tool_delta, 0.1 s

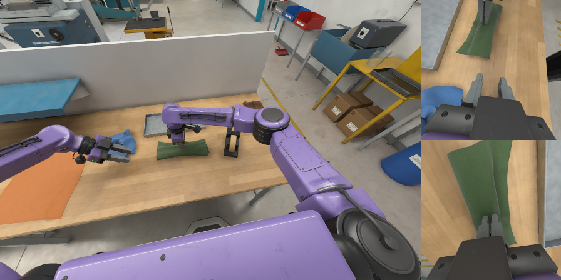R -139 579 376, 0 100 0, -9 0 100, 7. L -354 528 289, 66 74 12, 18 0 -98, 34. Base. Head -10 55. Camera 623, 0 82 57, 100 0 0

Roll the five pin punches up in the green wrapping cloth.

R500500503501500500499 L500500500 B500500500
